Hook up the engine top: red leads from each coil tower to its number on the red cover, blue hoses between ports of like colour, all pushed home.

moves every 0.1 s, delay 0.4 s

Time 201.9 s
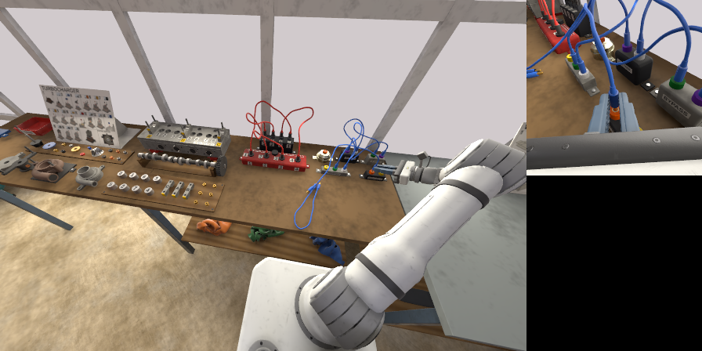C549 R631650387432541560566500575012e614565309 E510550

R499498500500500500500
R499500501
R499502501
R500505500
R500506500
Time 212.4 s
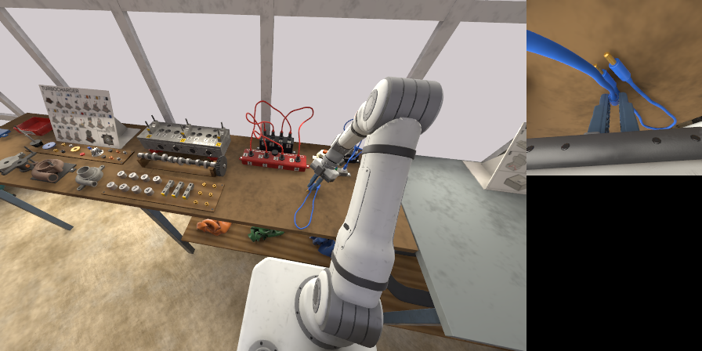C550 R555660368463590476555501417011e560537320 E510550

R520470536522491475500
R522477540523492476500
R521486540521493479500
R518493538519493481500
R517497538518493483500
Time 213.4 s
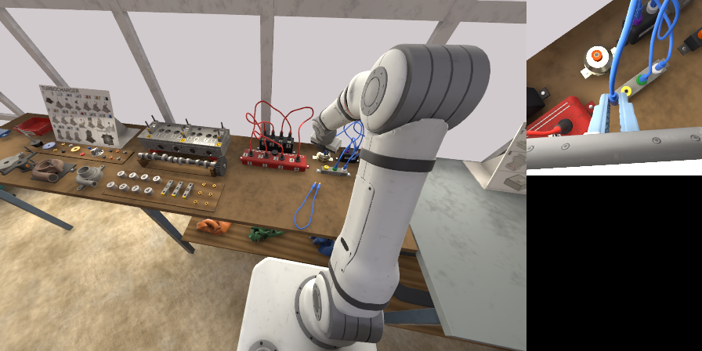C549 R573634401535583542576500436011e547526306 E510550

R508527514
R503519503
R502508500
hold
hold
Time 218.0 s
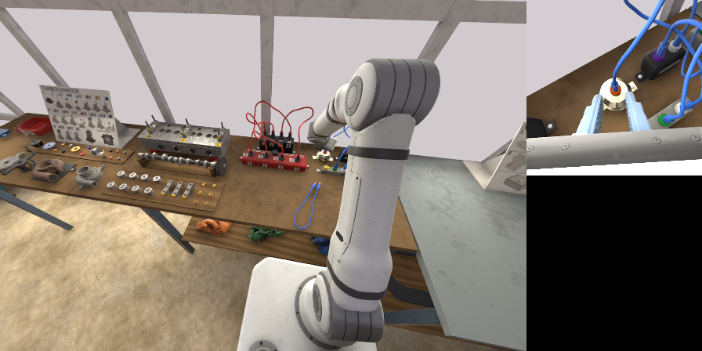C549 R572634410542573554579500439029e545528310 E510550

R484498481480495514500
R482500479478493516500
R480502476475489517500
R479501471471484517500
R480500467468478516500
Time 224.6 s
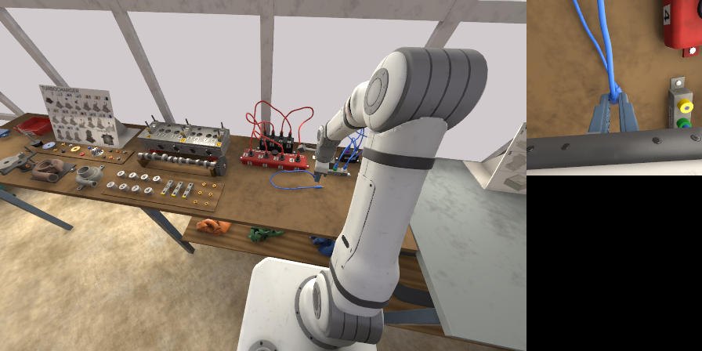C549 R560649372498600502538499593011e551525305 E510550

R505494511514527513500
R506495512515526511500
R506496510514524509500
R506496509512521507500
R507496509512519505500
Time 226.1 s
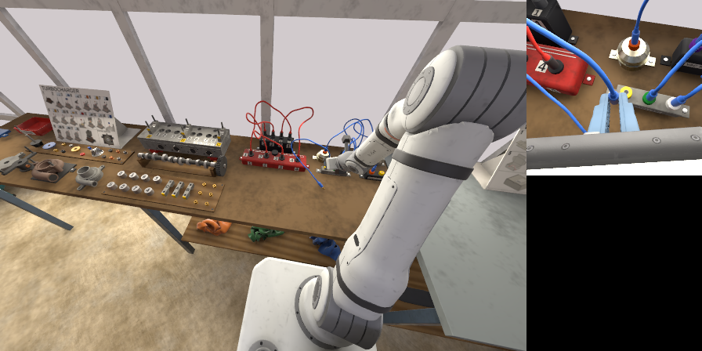C550 R578647393491574566599499514011e562527303 E510550

hold
R500500500
hold
R500502499501500501500
R499506498502500501500
R500510499503500500500
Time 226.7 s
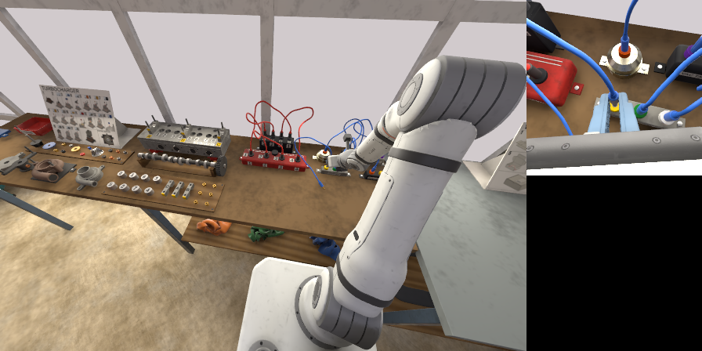C550 R579648396491574566599499514011e564529307 E510550

R500510500
R500510499
R499510498499500500500
R500512498497501500500
R499514498495501500500
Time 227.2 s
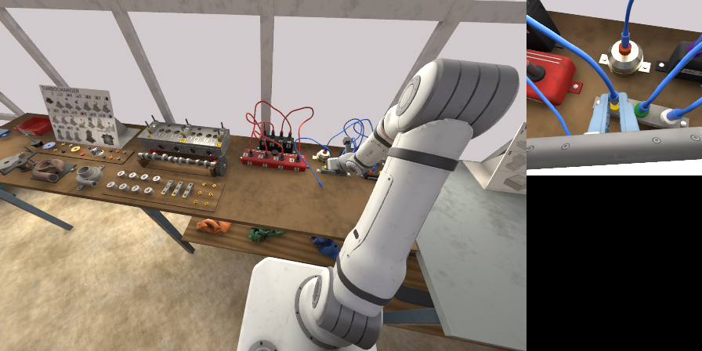C549 R579652395491572569599499514011e565531309 E510550

R499516497493500500500
R499518497492500499500
R499518497495500500500
R499515496501500501500
R499516496
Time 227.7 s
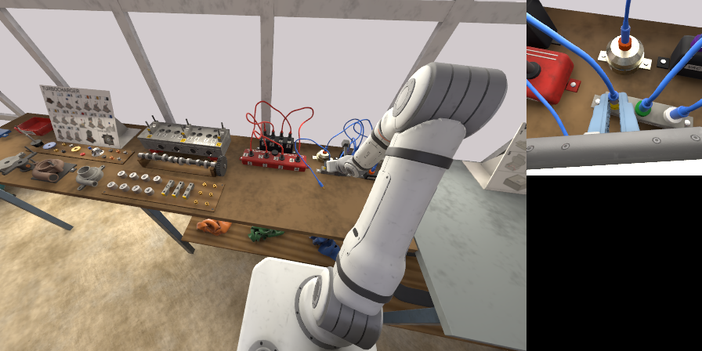C549 R579654396491573568599500514011e566532312 E510550

R499517496494500500500
R499512497
R500502499496500499500
R500497499499500499500
R501496499500500500500
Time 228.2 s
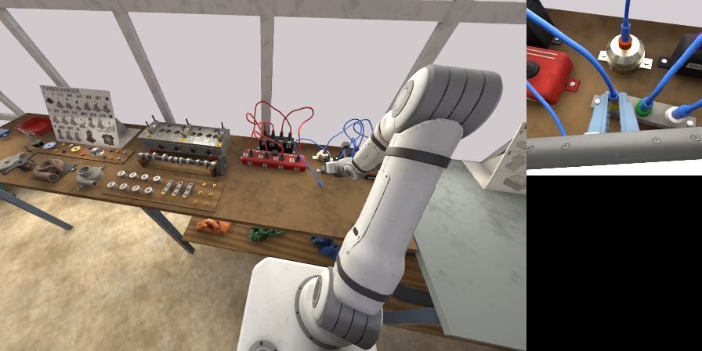C549 R579655396491571569599500514011e567533313 E510550

hold
R501496499501500500500
hold
hold
R501496499501500500512
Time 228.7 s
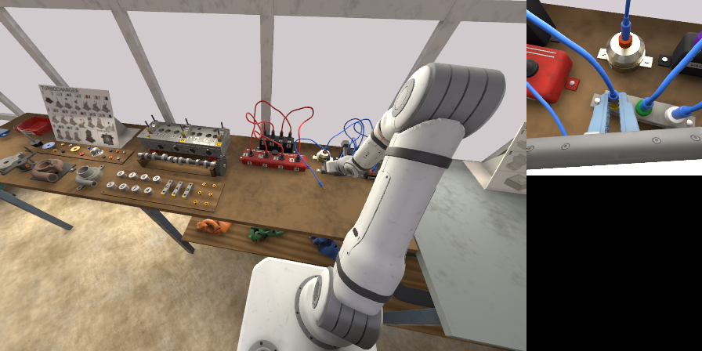C550 R579655395491573568599500514011e566532311 E510550

hold
hold
hold
R499494496
R499482487500499502500
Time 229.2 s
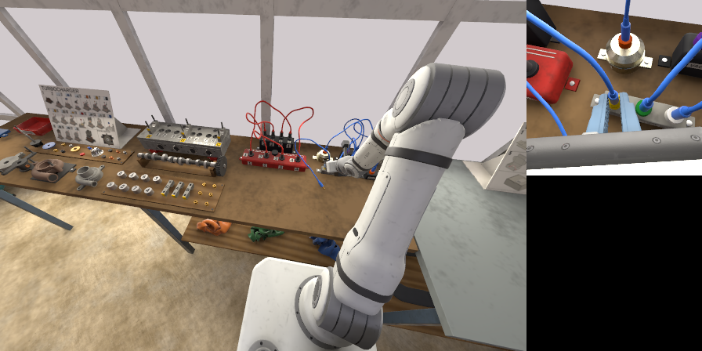C549 R579655395491572568599500514023e566532311 E510550

R495477484500496507503
R490483488497491512500
R485491491494487516500
R483494492491485516500
R481497491486483513500
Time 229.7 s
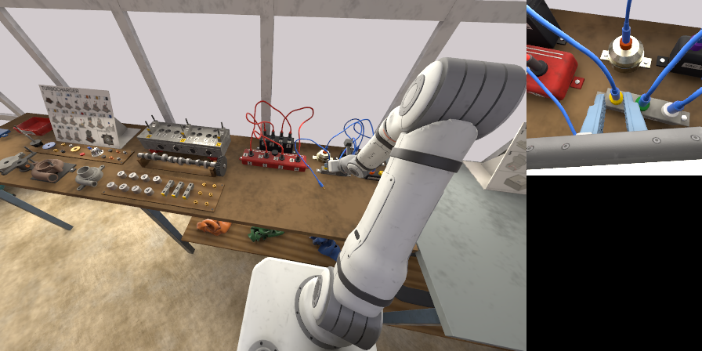C549 R578647391483572568598506518024e566528305 E510550

R480500491481481509500
R481504491475480502500
R484505490471480494500
R488507490470482486500
R493508490472484480500
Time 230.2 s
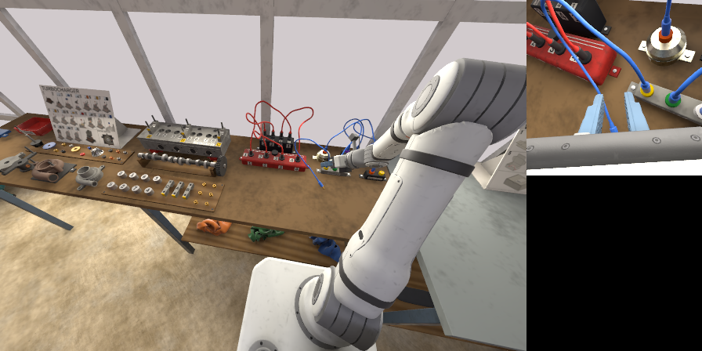C549 R569645387452576544586533538026e569530307 E510550

R497508491474487475500
R500509492477490471500
R504509494480492468500
R507509494483493466500
R507510494487494471500
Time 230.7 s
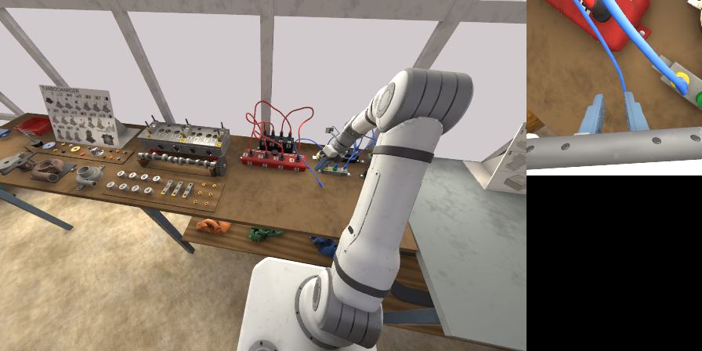C550 R563649382471594485583533546026e561537319 E510550

R506511494491496480500
R505508495495498489500
hold
hold
R500500500
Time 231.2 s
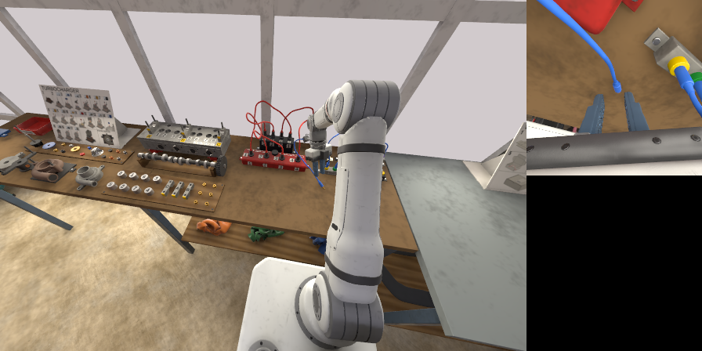C550 R566655378525587457586501550026e548545330 E510550

R500501500500500500494
R502508496501499501500
R505517491502498503500
R507521489502498503500
R506521490
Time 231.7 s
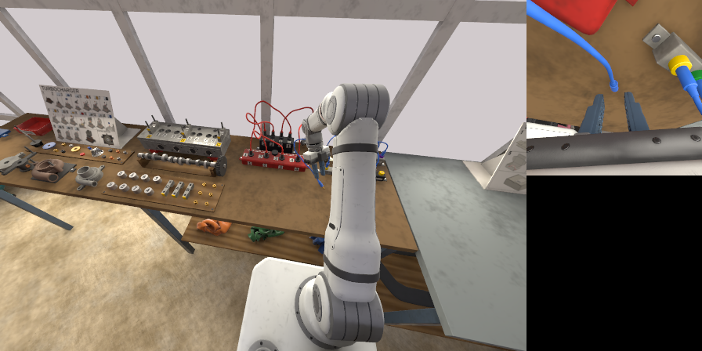C550 R566655378526586456586499551026e547547331 E510550

R504514494501500500500
R502506497501500500480
hold
hold
hold
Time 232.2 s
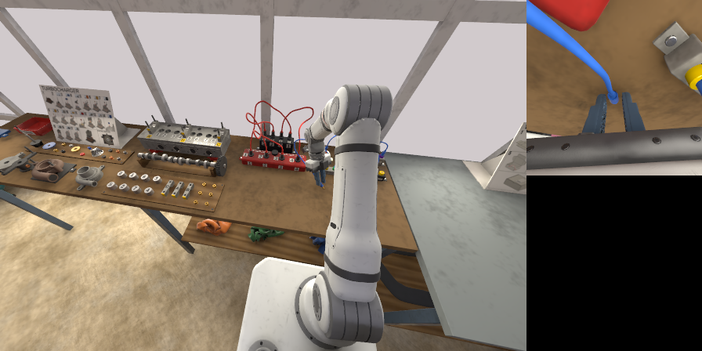C550 R569665374525588459585500553016e549547332 E510550

hold
R500489500502501501500
R501473499505502503500
R509460496512503507500
R518456492520505512500
R529466486524507514500
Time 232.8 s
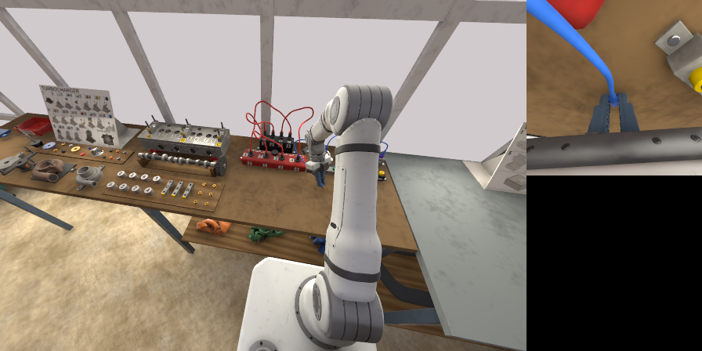C550 R569663374524589460585500552011e550546330 E510550

R539481481525507514500
R547493485526507513500
R551497492526507512500
R554498499527507511500
R555498505527507510500
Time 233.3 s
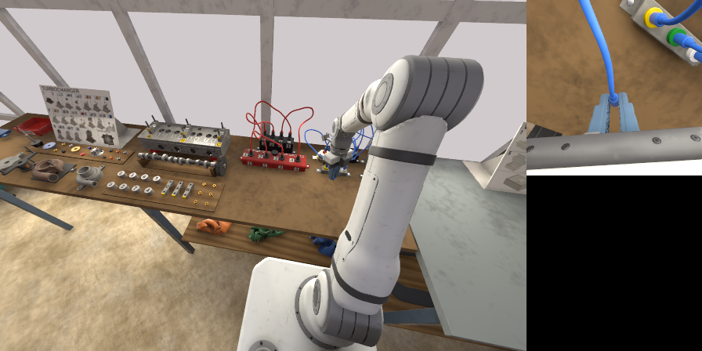C549 R581646368502600493590501544011e559527305 E510550

R557497507528507509500
R557496508528507509500
R558496511523505506500
R557497516516504503500
R549500525509502502500
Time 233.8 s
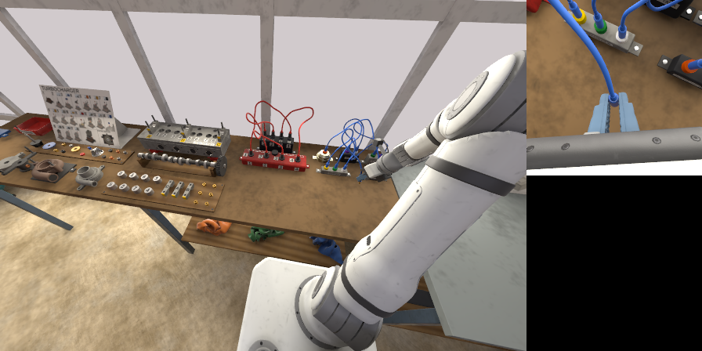C549 R614644368484587547595501531011e576526293 E510550

R540503534
R526507535
R512512529
R503509517
R500504507
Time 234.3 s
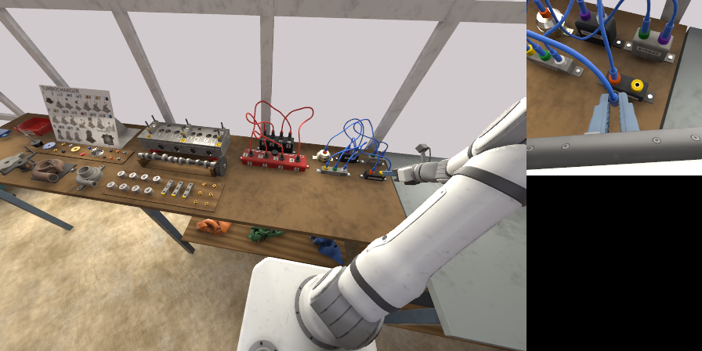C549 R640644380482575564596501527011e595538297 E510550

hold
hold
hold
hold
R500501498502500501500
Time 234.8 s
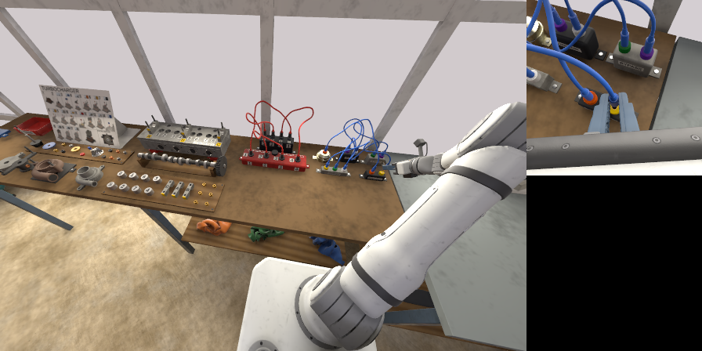C549 R642647386482574564596500527011e598543303 E510550

R500503496504500501500
R500506497
R499508499
R499510499
R499511498499500500500
R498514498496500500500
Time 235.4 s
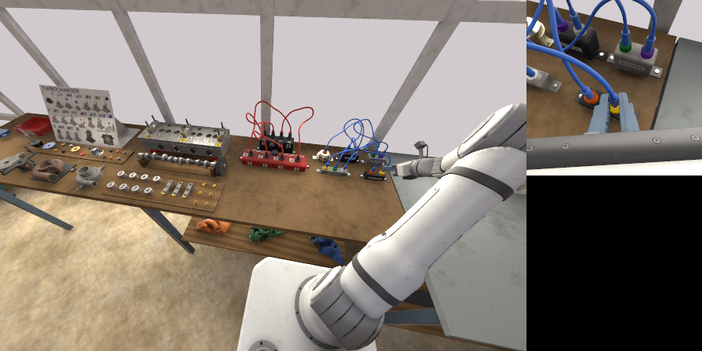C549 R642649385481572567596500527011e599544302 E510550

R498518498494500500500
R497518498493500500500
R497521498493500501500
R497521497497500502500
R497521496501500503500
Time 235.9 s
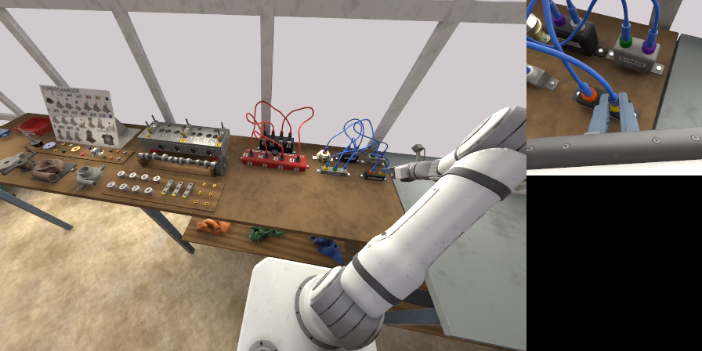C549 R642652386482573566596499526011e601545304 E510550

R497520497498499502500
R497517498492499500500
R498508498494499500500
R500499499499500500500
R500497499
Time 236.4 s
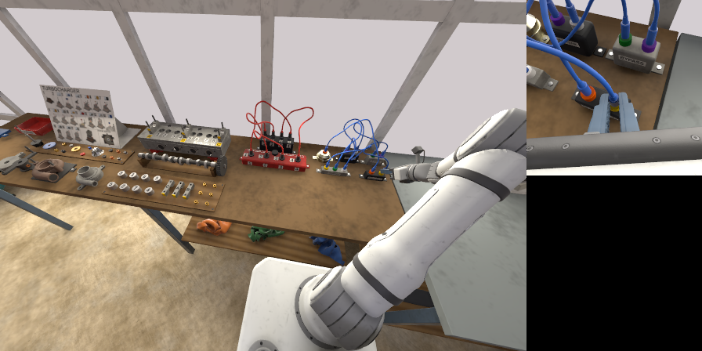C549 R642653386481570569597500526011e602546304 E510550

hold
hold
R500497499500500500512
hold
hold
hold
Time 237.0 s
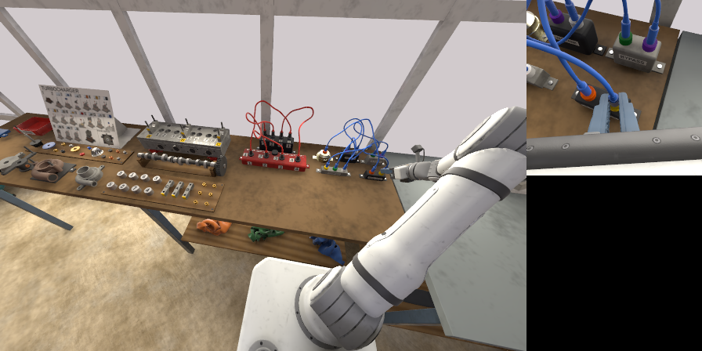C550 R641653385482573566596500526011e600545303 E510550

hold
hold
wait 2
R501495496
R503485488
R505474478
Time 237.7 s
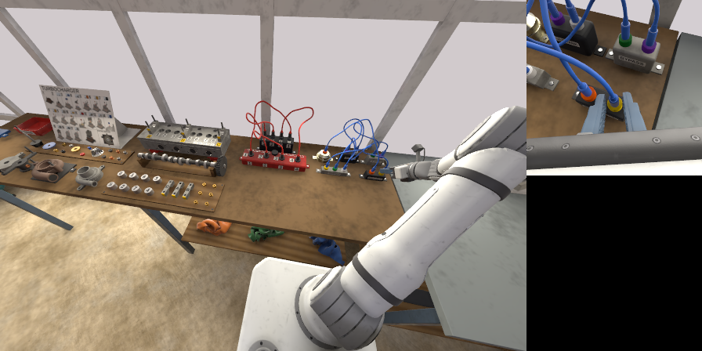C549 R642652385482572566596500526023e600545303 E510550

R506468471
R503465467500499501537
R500466465
R498472467500500500500
R497479473
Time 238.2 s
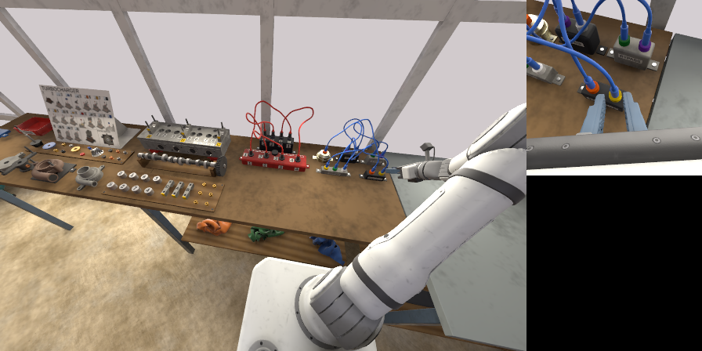C549 R644640375482572567597500526023e597539296 E510550

R497488483
R499495493
hold
hold
hold
